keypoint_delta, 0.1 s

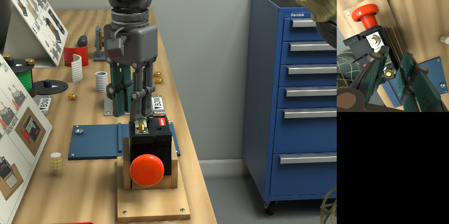R -63 369 935, 0 100 0, -83 0 56, 25. Camera 525, 0 38 93, 100 0 0

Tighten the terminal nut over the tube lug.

R503500498503501506497501494
